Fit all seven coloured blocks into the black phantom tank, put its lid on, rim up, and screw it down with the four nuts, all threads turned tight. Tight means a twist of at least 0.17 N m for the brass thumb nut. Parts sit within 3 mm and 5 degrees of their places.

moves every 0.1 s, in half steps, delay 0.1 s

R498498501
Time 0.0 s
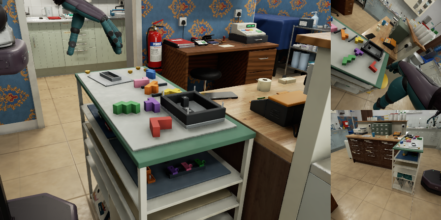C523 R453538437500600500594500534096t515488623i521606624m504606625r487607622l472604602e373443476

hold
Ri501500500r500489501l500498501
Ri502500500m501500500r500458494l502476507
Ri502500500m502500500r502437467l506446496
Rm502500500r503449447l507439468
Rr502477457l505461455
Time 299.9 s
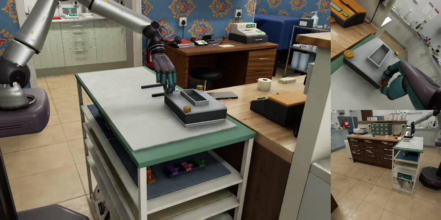C523 R502589509500600500541500409016t515531624i525561625m508562625r490540563l479539557e409500520

R501498497500562500500t505538481i496483493m497481491r500500497l501500497
R500498496500566500500t507541478i495480492m499479489r500500497
R500498496500560500500i495480491r500500497l500500498
R498498496500552500500t509541477r500501497l500500498
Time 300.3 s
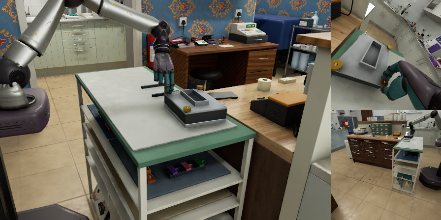C523 R502589508500600500505500400016t512531624i524561625m511562625r490540559l479539554e416508524

R499498498500548500500t510543477l500501498
R499498498500544500500t512542477i497481492
R499498498500544500500t511535483i498485494m495482491r499501498l500501499
R499498498502542499500t511531486i499487495m495484492l500501499
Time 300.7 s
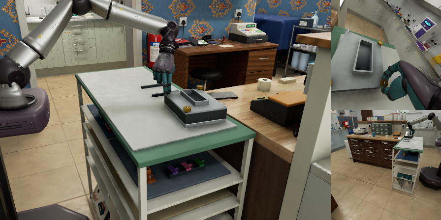C523 R503589509500600499477499403016t511531624i523561625m509563625r490541557l479540552e422513526

R498498496502544499500t511532486m496483492r500501499
R498498496500544500500t511536482i497484493m498481490r500502499l500501499
R498498496500544500500t511540479i496482492m499479489
R498498496500542500500t512542477i496480492m497478488
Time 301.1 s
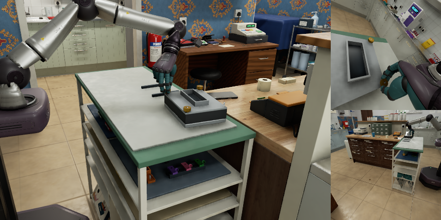C523 R502589509500600499453499412016t512531624i524561625m510563625r490543556l478541551e427518525

R498498496502532499500
Rt514542477m493476487
Ri495482492
Rt516542476
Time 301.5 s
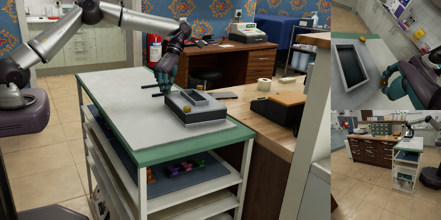C523 R503589509501600499441500419015t510532623i525560625m509563625r490543555l478541551e430521524

R498498496501502502500
hold
Rt516542476i497480491
Rt515540479i497482492m497478488
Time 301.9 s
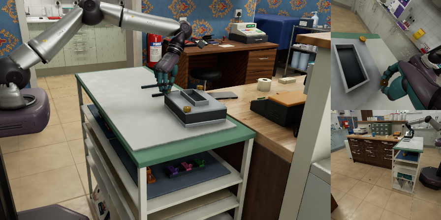C523 R503589509500600500441500419015t512531624i523561625m508562625r490543555l478541551e430521523

Rt507519494i499492497m498490496
Rt499500500i499501500m501501500
Rt499497500i499502500m504505501
Rt499496499i499504500m503506500
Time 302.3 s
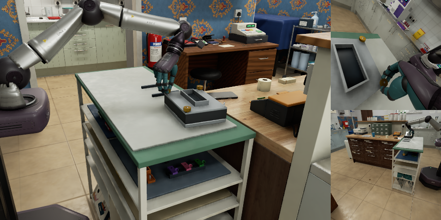C523 R502589508500600500441500420021t511528624i523563625m507564625r490543555l478541551e430521523

R499500498t502491500i500510500m501510500r500499502l500499501
Rt503492500m500507500r500498506l501498505
Rt503495500i500505500m499504500r500499504l500499504
Rt502500500m498500500r500499507l501498504
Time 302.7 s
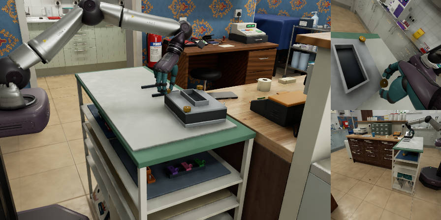C523 R502590508500600500440500420036t514521624i523572625m508572625r490541560l478540555e431521523

Rl500499504
Rt501501501r500499505
Rr500500502l500501503
Rr500500501l501500502
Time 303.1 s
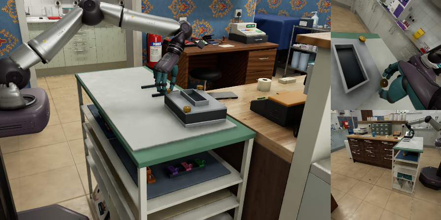C523 R502590508500600500440500420035t515522625i523572625m506571625r490540566l478539559e431521523

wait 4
R500498496
hold
hold
hold
R499498498500470500500
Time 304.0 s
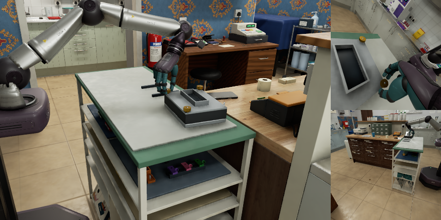C523 R503589508500600500440500420035t515522625i523572625m506571625r490540566l479539560e431521523

R499498498500440500500
R497496499502412499500
R497496499499396498500
R497498499499388498500
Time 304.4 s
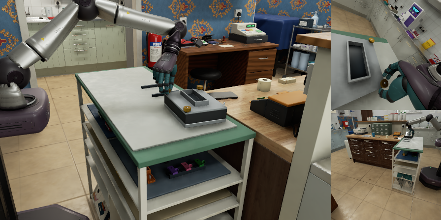C523 R503589508500600500473500404035t515522625i523572625m506571625r490540566l479539560e421512525

R497500499499386498500
R497500499500394500500e434430459
R497500499500408500500
R497500499499440498500
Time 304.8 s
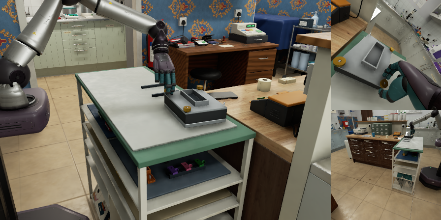C523 R503589508500600500538500407035t515522625i523572625m506571625r490540566l479539560e409500520

R499500498499470498500
hold
hold
hold
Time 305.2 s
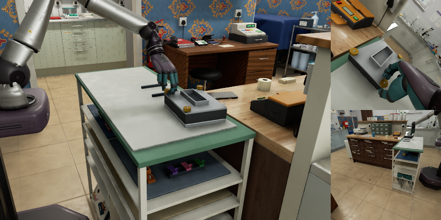C523 R503590508500600500555500417035t515522625i523572625m506571625r490540566l479539560e407498518

Rt500507500i500495501m500495501
Rt500513500i500489501m500489501
Rt500513500i500488500m500488500
Rt500504499i500497499m500499499
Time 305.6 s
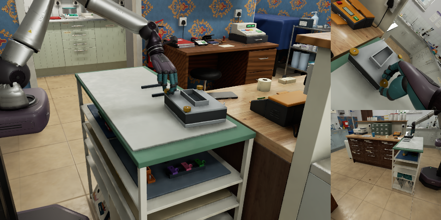C523 R503590509500600500555500417019t515529625i523563626m506563626r490540566l479539560e406498518

Rt502517493i499495497m500496496r500500498l500501498
Rt504534484i498487494m499487492r500500497l500500497
R500498496500506500500t506543476i497481491m499482490l501500497
R499496494500532500500t506541478r500500497l501500497
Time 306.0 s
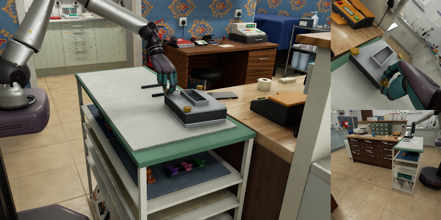C523 R502590509500600500555500416016t515532624i523562624m506562624r490540563l479539557e406498518

R501496493500560500500t506542478i497479492m500481491r500500497
R501496493500578500500l500500498
R499496494500580500500t509542477i497481492r500500497l500500498
R499498494500570500500m496479490l500501498
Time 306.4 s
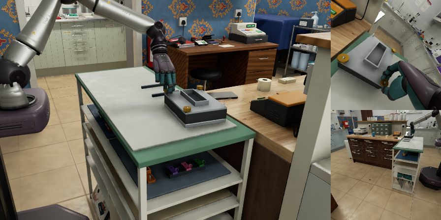C523 R503590509500600500519500402014t508532623i525558624m510563624r490540560l479539554e413505523

R497498495500560500500t515542477i495484493m495478489r500501497l500501498
R497496495500554500500
R494496494500550500500t520542477m495477488l500501498
R494496494501548502500t521541477i496483492m503480490r499501499
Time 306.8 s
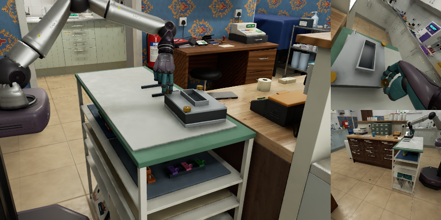C523 R503590509501600500486500401012t505533622i524559624m501561624r490541557l479540552e420512526

R494496494501548502500
R502496495500548500500i496478490m502485492l500501499
R502496495500548500500i496477489r500501499
R505496493502548499500
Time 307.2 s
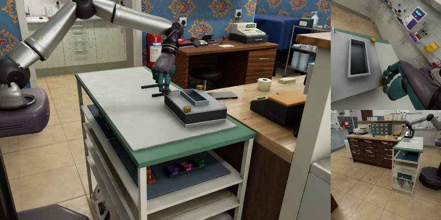C523 R501590509500600499459499409009t508535622i527561625m506557623r490542557l478542551e425517526

R507496492502544499500t520538478i493476489r500501499
R509496488502532499500t512534480i488483492m499490494
hold
hold
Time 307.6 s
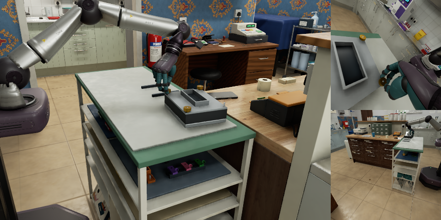C523 R501590509499600500441500419000t503546618i526562625m506554621r490543556l478542551e430521524

R507496492499502498500t516528485i494478491m499487494
Rt514522488i496478491m499485493
hold
Rt515521489
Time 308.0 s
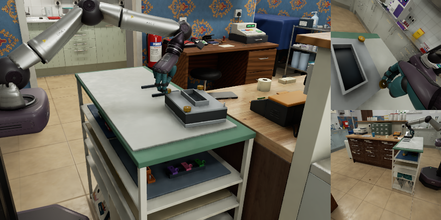C523 R501590508499600499440499420000t505553615i523558624m508556624r490543556l478542551e430521524

Rt512510496i498487495m498491494r500499502l500499501
Rt507486506i500504500m496502499r500498507l501499503
Rt507468509i501516502m497512501r500498506l501498508
Rt507464510i501518502m499513501l501499505
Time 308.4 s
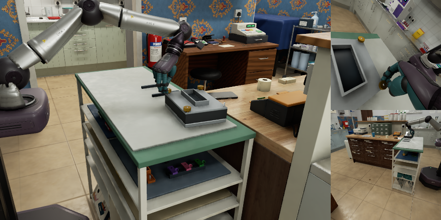C523 R501590508499600499440499420000t506554615i523560624m507562625r490541561l479540554e430521524

Rt509458510m500510501r500500502
Rt509457507i500505500r500500502l500500502
Rt513456506r500500502
Rt516455505i500499500r500500502
